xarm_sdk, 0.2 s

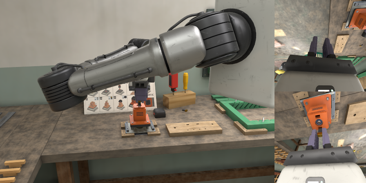R 523 7 168, 0 0 -100, -61 -79 0, 15. L 360 142 259, 0 0 -100, 62 -78 0, 20. Base. Camera -254 717 564, 70 -63 -32, -67 -74 -2
right.set_servo_cartesian([522.9, 6.5, 168.2, -179.8, 0.1, -37.4])
right.set_gripper_position(133)
left.set_servo_cartesian([360.1, 142.4, 258.9, -179.8, 0.2, 38.4])
left.set_gripper_position(178)
base.move(0.0, 0.0, 0.0)

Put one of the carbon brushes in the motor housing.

right.set_servo_cartesian([524.5, 6.2, 165.9, -179.8, -0.6, -38.3])
right.set_gripper_position(0)
left.set_servo_cartesian([360.0, 142.1, 258.8, -179.8, 0.1, 38.4])
base.move(0.1, 0.0, 0.0)
